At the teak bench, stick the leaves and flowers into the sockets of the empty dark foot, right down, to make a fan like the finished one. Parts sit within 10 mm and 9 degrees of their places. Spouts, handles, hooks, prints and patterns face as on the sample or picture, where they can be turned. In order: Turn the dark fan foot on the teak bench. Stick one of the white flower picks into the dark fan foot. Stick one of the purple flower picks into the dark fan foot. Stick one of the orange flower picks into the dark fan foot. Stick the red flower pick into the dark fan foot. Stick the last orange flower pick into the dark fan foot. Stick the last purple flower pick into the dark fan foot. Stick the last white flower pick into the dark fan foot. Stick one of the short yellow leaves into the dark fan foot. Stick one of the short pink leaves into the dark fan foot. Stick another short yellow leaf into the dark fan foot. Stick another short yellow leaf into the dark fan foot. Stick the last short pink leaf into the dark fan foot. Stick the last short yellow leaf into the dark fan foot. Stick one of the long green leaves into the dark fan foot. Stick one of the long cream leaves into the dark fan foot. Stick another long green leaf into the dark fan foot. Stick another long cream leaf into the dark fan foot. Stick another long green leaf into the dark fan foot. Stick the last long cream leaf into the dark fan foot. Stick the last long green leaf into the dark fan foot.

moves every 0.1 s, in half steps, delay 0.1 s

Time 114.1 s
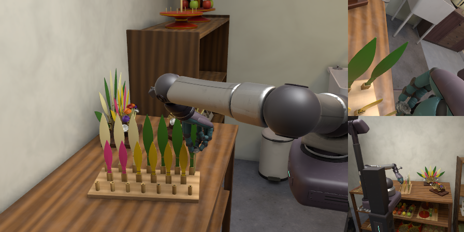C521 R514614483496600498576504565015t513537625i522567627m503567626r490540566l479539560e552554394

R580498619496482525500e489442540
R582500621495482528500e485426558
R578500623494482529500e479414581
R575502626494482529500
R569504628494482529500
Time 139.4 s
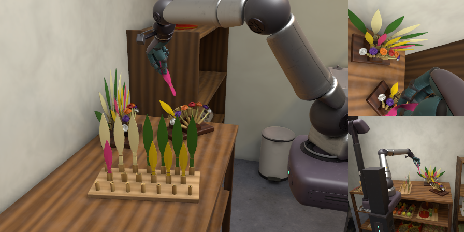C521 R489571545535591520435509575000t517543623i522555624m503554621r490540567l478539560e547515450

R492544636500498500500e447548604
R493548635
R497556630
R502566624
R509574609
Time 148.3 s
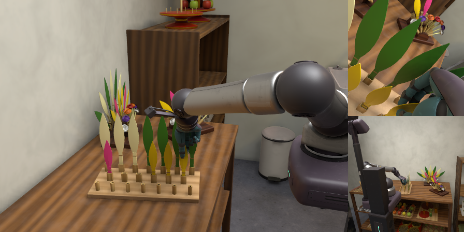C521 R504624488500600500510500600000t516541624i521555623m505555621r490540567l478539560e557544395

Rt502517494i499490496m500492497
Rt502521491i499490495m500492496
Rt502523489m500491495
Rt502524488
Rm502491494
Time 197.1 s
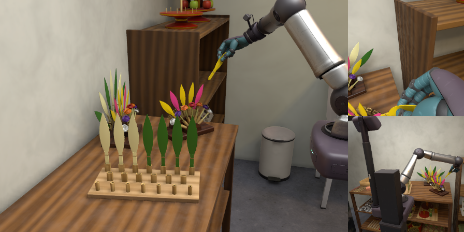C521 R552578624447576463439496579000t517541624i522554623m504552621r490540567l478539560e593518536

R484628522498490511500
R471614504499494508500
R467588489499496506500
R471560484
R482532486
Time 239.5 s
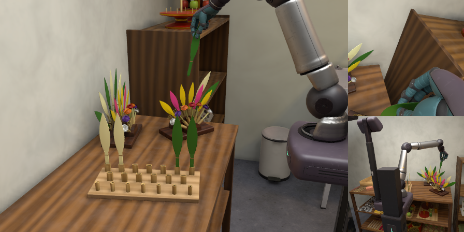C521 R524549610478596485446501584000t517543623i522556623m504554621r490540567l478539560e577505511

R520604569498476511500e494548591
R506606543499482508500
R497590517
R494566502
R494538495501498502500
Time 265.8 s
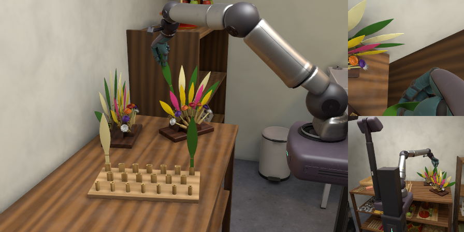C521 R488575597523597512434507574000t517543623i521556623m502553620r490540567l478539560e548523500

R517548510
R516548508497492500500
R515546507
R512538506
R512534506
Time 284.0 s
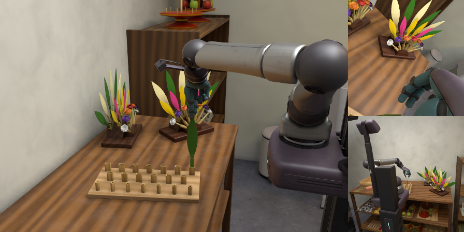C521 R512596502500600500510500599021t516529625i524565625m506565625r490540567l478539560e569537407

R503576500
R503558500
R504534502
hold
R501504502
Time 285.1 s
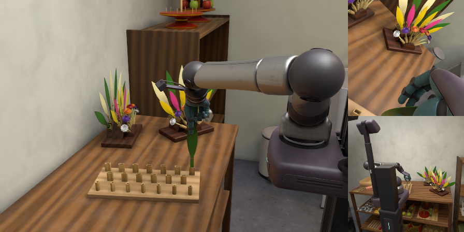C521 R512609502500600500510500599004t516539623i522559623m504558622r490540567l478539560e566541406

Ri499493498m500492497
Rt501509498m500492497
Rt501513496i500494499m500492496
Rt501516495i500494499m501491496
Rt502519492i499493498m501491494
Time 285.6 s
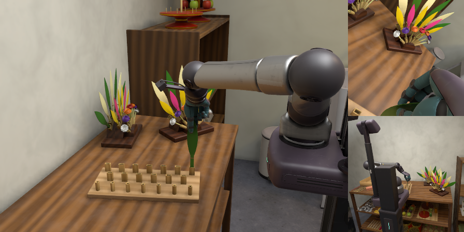C521 R512609502500600500510500600000t517543624i522556624m504554622r490540567l478539560e566541406

Rt502522490i499491497
Rt502524488i498490496
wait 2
R504486502
R504468502
R501446502
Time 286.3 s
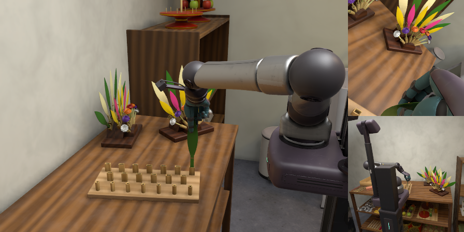C521 R512609502500600500510500600000t516544623i520556624m503555622r490540567l478539560e566541406

R501432504
R493430517
R484440536500498497500t499504498m501493497
R460456561502492489500t499506497
R438470581502484482500t499508496m501493498
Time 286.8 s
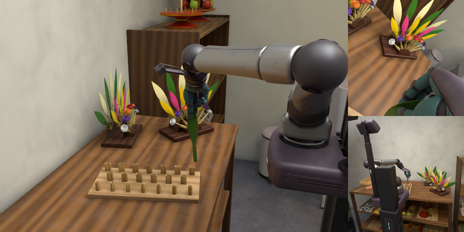C521 R511596504500600500510500600000t516543623i520557624m504554621r490540567l478539560e567536408

R420480594503476473500t500514494m501493497e390484576
R409486600505472469500t501520491m501492496
R405490597506470467500t502521490i500491496m501491494
R405494595506468467500
R406496592506468467500
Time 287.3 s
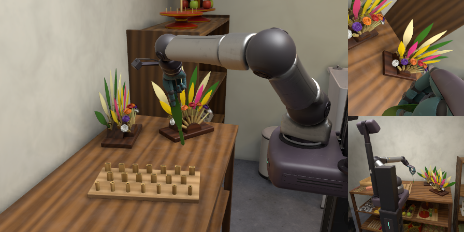C521 R495592523518598504494497600000t517541623i520554623m506552621r490540567l478539560e545533424

R409500590506468467500m498492496
R410504587506468467500m498491495
R414506586506468467500m498491494e420542591
R416508585504468465500
R419510583504468465500
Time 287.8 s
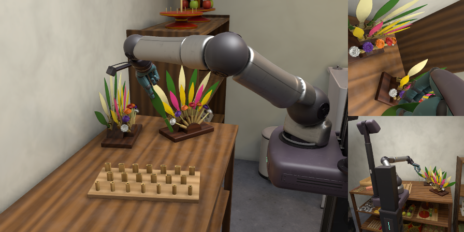C521 R477591541540590514471498596000t517542623i520555624m505552621r490540567l478539560e527538443

R422514580504468465500i501489495m501491494
R425516578506468467500
R433520578506468467500
R439524580506468467500
R457530585505472472500
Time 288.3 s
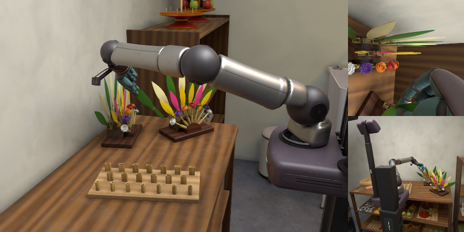C521 R460594558558577529450505587000t518541623i522555624m502550619r490540567l478539560e514548464

R474534585504478478500
R497532571502486486500
R509528550
R514518527500496497500
hold
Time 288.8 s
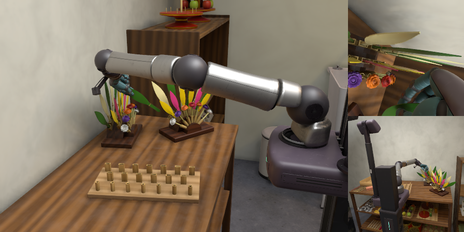C521 R455600574564566539440512579000t518541623i522555623m502550619r490540567l478539560e510557479

hold
hold
hold
R509504506493494497500
R517512513488488494500
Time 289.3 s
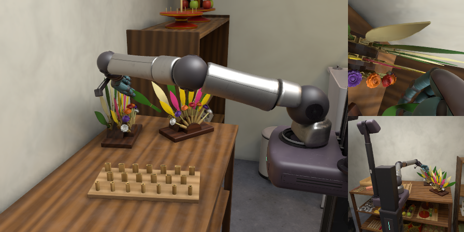C521 R456601576564566540438513578000t518541623i522555623m502550619r490540567l478539560e510557479

R527522520483484490500
R535530524483484490500e504488509
R537534525
R536532523493494497500
R532526521
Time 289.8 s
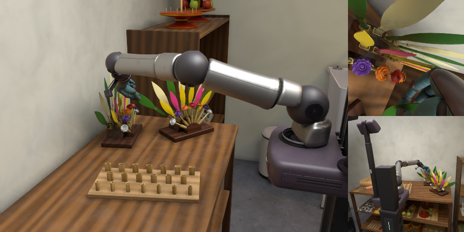C521 R462607580564566539433524570000t518541623i522555623m502550619r490540567l478539560e511554480

R530522518
R530524518
R530526518
R530526518
R531526520
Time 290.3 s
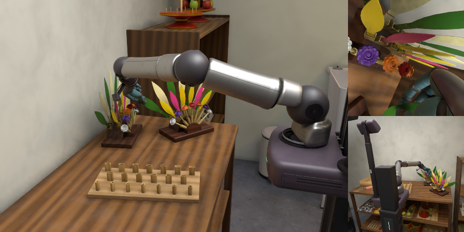C521 R467612583564566539432524570000t518541623i522555623m502550619r490540567l478539560e511554480

R523518515
hold
hold
hold
R504500502t500510496i499494498m501498500
R499494498t500499500i500499500m500499500
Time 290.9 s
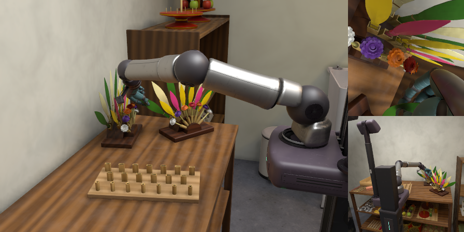C521 R469614585564566539432524570000t518541623i522555623m503550619r490540567l478539560e511554480

R489484491t500498500i500502500m499502500
R477468485t500497500i500504500m499504500
R461442474t499487500i500512500m498514502
R455422468t498480500i501518501m499520504
R458406469t498484501i502513501m502516504
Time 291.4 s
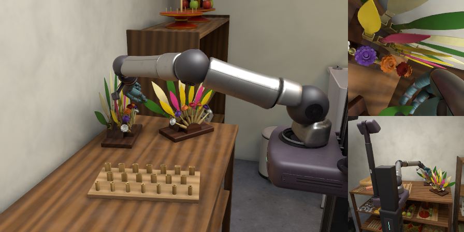C521 R465608582564566539433524570015t518531623i522564624m501560621r490540567l478539560e511553480

R465404476t498491501i502507501m504510503
R476416483m503505502
R486438490m503503501
R494464495i500501500
hold
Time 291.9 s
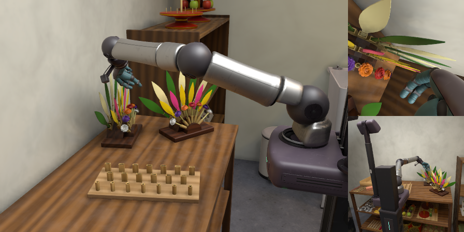C521 R458591578564566539433524570041t515518624i524574625m506575625r490540567l478539560e513549483

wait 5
R504498499
hold
R504498499
hold
hold
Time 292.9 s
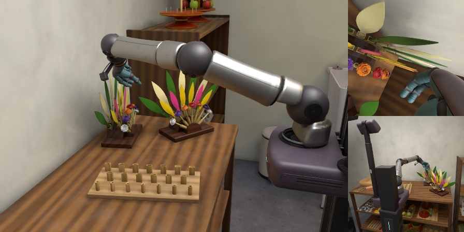C521 R458590577564566539433524570042t515518625i524575625m506575625r490540567l478539560e513548483

hold
hold
hold
hold
hold
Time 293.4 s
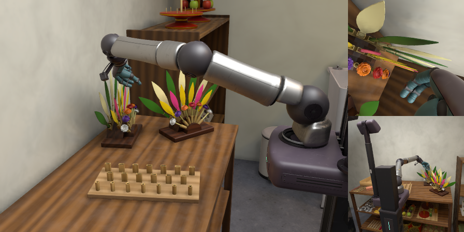C521 R458590577564566539433524570042t515518625i524575625m506575625r490540567l478539560e513548483

hold
hold
hold
hold
hold
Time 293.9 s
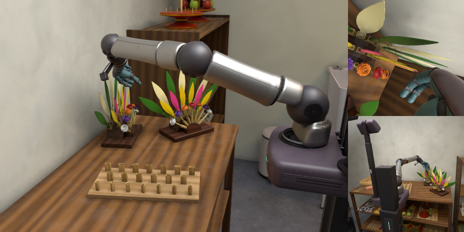C521 R458590577564566539433524570042t515518625i524575625m506575625r490540567l478539560e513548483

done
